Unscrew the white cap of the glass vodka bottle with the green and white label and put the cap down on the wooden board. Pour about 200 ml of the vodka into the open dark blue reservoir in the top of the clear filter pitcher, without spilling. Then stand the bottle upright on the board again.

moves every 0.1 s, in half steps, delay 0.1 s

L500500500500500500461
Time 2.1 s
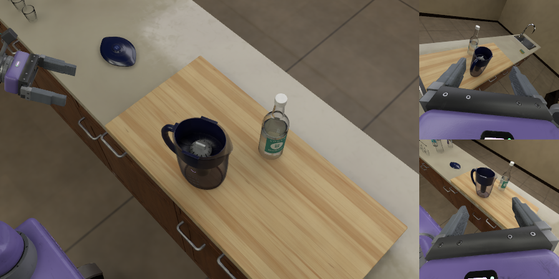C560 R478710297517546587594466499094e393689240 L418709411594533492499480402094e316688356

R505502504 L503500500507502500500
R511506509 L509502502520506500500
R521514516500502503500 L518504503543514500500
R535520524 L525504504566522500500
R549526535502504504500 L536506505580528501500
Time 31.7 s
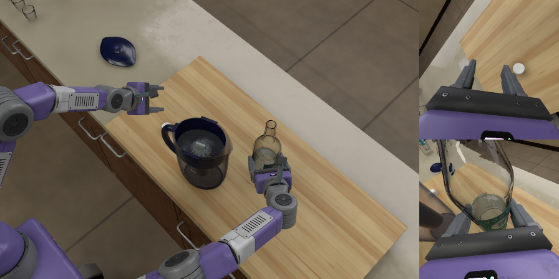C560 R538792406489547587599499513079e486747310 L458789457551571549499557418055e387701386

R498520499
R500512497
R500512497500500500516
hold
R498504499
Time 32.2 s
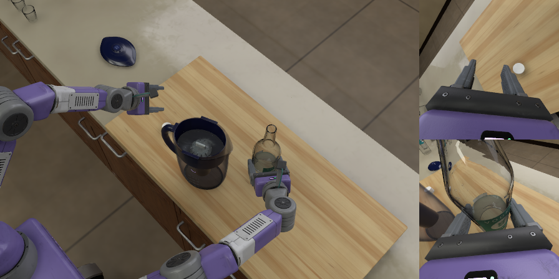C560 R538797405490548587599500512079e486750310 L458789457551571549499557418055e387701386

hold
hold
R500502500
hold
hold
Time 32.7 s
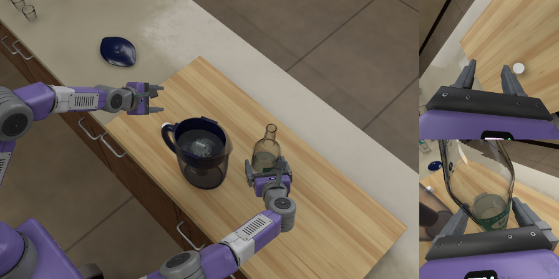C560 R538797405490548587599500512094e486750310 L458789457551571549499557418055e387701386

hold
hold
hold
R500504500
hold
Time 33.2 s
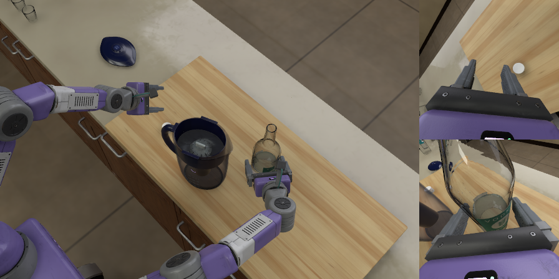C560 R538797405490548587599500512094e486750310 L458789457551571549499557418055e387701386

R503502500
hold
R500500500
hold
hold
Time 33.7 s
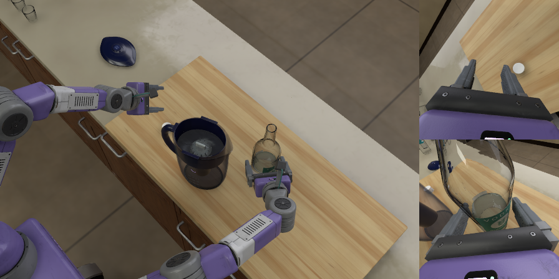C560 R538798405490548587599500512094e486751310 L458789457551571549499557418055e387701386

hold
hold
hold
hold
hold
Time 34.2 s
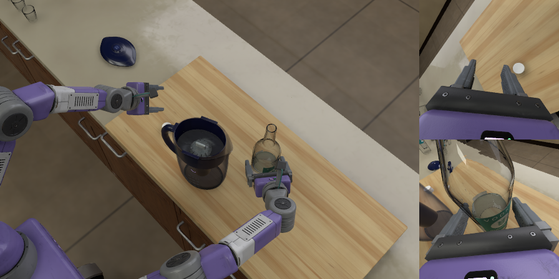C560 R538798405490548587599500512094e486751310 L458789457551571549499557418055e387701386

hold
hold
hold
hold
hold
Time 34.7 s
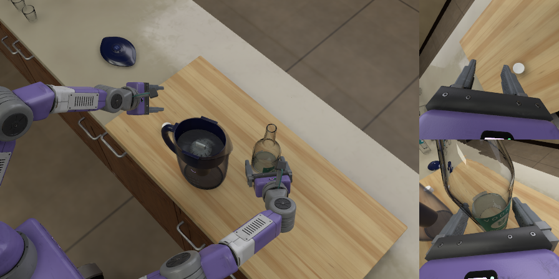C560 R538798405490548587599500512094e486751310 L458789457551571549499557418055e387701386

hold
hold
hold
hold
hold
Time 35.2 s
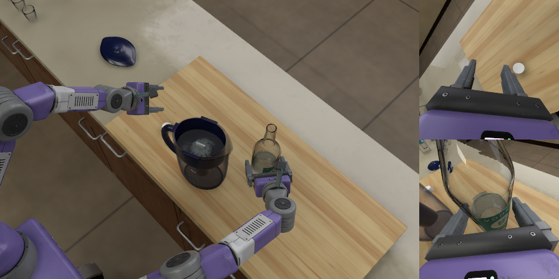C560 R538798405490548587599500512094e486751310 L458789457551571549499557418055e387701386

hold
hold
hold
hold
hold
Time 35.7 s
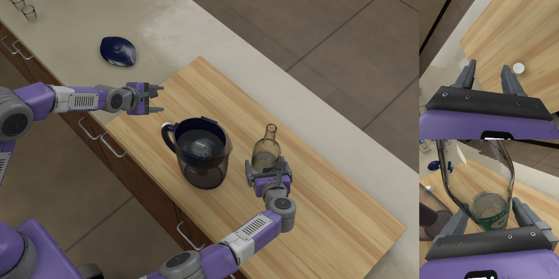C560 R538798405490548587599500512094e486751310 L458789457551571549499557418055e387701386

hold
hold
hold
hold
hold
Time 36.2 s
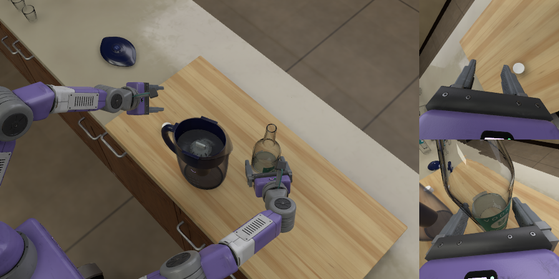C560 R538798405490548587599500512094e486751310 L458789457551571549499557418055e387701386

hold
hold
hold
hold
hold
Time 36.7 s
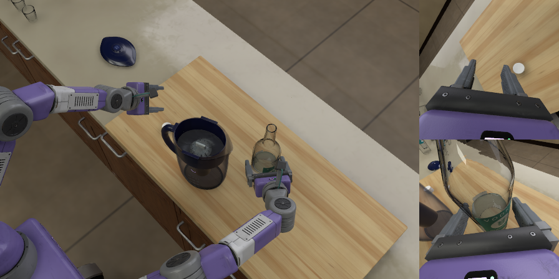C560 R538798405490548587599500512094e486751310 L458789457551571549499557418055e387701386

hold
hold
hold
hold
hold
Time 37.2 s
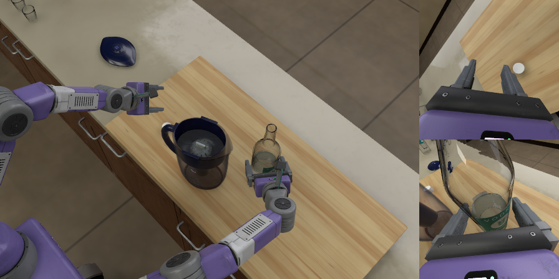C560 R538798405490548587599500512094e486751310 L458789457551571549499557418055e387701386

hold
hold
hold
R501494488
R502484474
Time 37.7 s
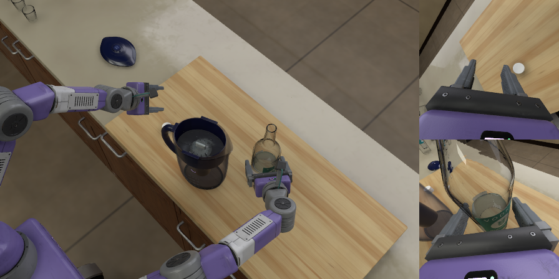C560 R538798405490548587599500512094e486751310 L458789457551571549499557418055e387701386

R505472451
R507464435
R509460426
R506460429
R506470446
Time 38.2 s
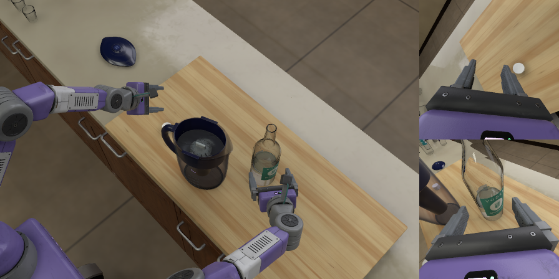C560 R540789390490548587599499512094e488739298 L458789457551571549499557418055e387701386

R503480467
R501490486
R501498496
hold
hold
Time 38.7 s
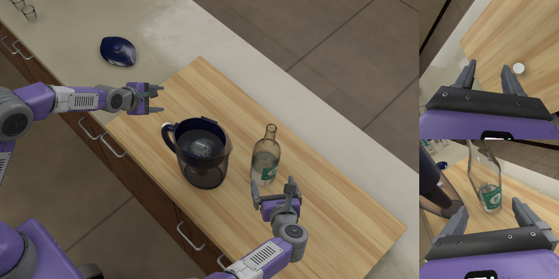C560 R541785383490548587599500512094e488734291 L458789457551571549499557418055e387701386

hold
hold
hold
R500500500
hold
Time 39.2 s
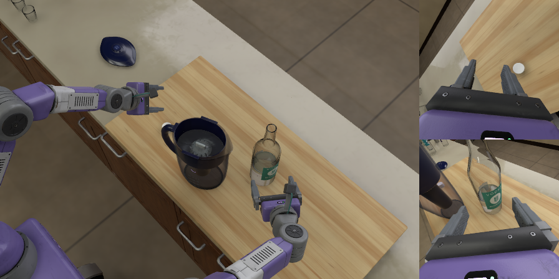C560 R541785384490548587599500512094e488734292 L458789457551571549499557418055e387701386

hold
hold
hold
hold
hold
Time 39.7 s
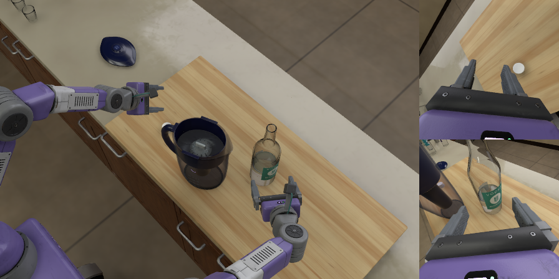C560 R541785383490548587599500512094e488734292 L458789457551571549499557418055e387701386

hold
hold
hold
hold
hold
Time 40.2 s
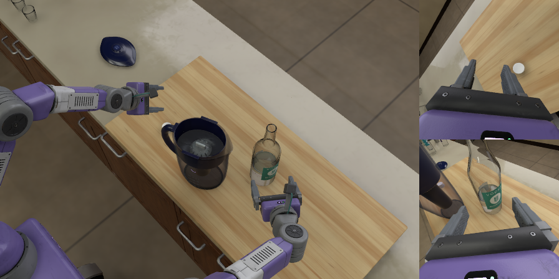C560 R541785383490548587599500512094e488734292 L458789457551571549499557418055e387701386

hold
hold
hold
hold
hold
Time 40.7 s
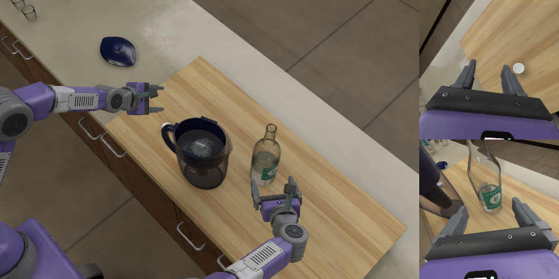C560 R541785383490548587599500512094e488734292 L458789457551571549499557418055e387701386

hold
hold
hold
hold
hold
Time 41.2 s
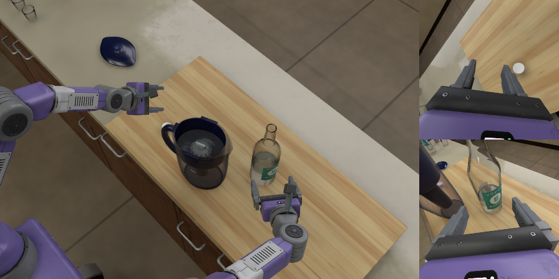C560 R541785384490548587599500512094e488734292 L458789457551571549499557418055e387701386

hold
hold
hold
hold
hold
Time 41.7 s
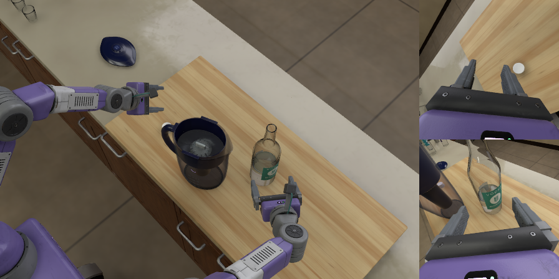C560 R541785383490548587599500512094e488734292 L458789457551571549499557418055e387701386

hold
hold
hold
hold
hold
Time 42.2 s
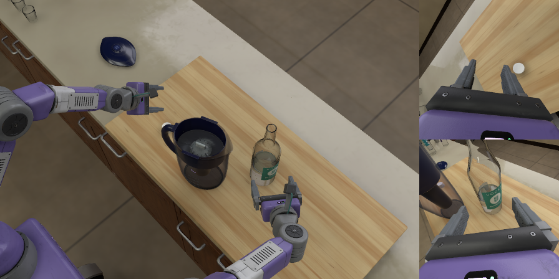C560 R541785384490548587599500512094e488734292 L458789457551571549499557418055e387701386

hold
hold
hold
hold
hold
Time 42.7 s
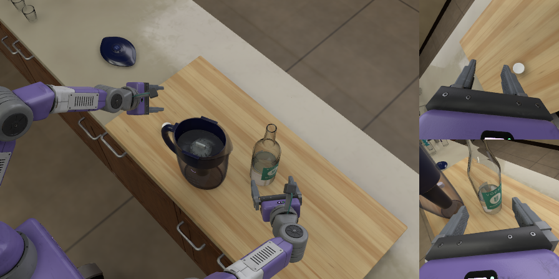C560 R541785383490548587599500512094e488734292 L458789457551571549499557418055e387701386

hold
hold
hold
hold
hold
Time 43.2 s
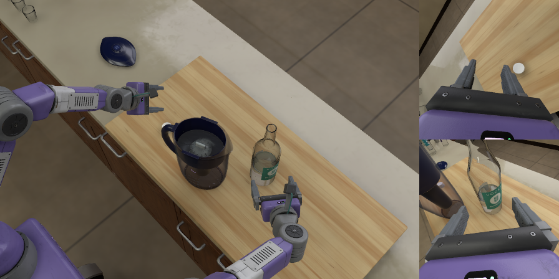C560 R541785383490548587599500512094e488734292 L458789457551571549499557418055e387701386

hold
hold
hold
hold
hold
